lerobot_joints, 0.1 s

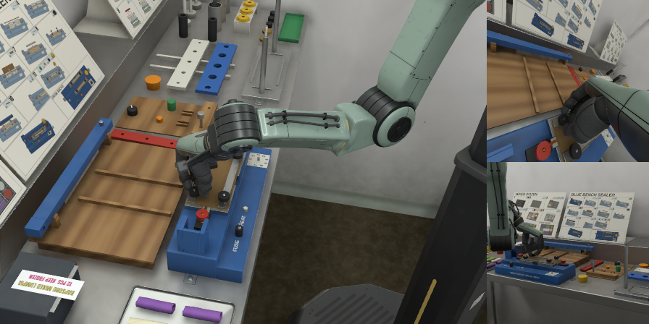R joints -79 13 97 -39 -105 77, 289 449 95, 0 -1 -100, 99 -16 0, 10, tips 10 39 147, 30 74 150, 7 63 147, -14 52 67. Torso joints 798. Base. Camera -379 912 855, 57 -50 -65, -63 -77 4
{"j1.pos": -79.4, "j2.pos": 12.8, "j3.pos": 96.9, "j4.pos": -38.8, "j5.pos": -105.2, "j6.pos": 76.6, "grip.pos": 8, "thumb_x.pos": 10.1, "thumb_y.pos": 39.3, "thumb_z.pos": 147.2, "index_x.pos": 30.1, "index_y.pos": 73.7, "index_z.pos": 149.9, "middle_x.pos": 7.1, "middle_y.pos": 62.6, "middle_z.pos": 146.5, "ring_x.pos": -13.8, "ring_y.pos": 51.6, "ring_z.pos": 67.4, "t1.pos": 798.3, "forward.pos": 0.0, "left.pos": 0.0, "turn_left.pos": 0.0}

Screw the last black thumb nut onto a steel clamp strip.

{"j1.pos": -79.4, "j2.pos": 13.3, "j3.pos": 96.3, "j4.pos": -38.5, "j5.pos": -105.0, "j6.pos": 76.6, "grip.pos": 23, "thumb_x.pos": 18.1, "thumb_y.pos": 30.3, "thumb_z.pos": 148.2, "index_x.pos": 30.1, "index_y.pos": 81.7, "index_z.pos": 149.9, "middle_x.pos": 8.1, "middle_y.pos": 78.6, "middle_z.pos": 148.5, "ring_x.pos": -13.8, "ring_y.pos": 49.6, "ring_z.pos": 72.4, "t1.pos": 798.3, "forward.pos": 0.0, "left.pos": 0.0, "turn_left.pos": 0.0}
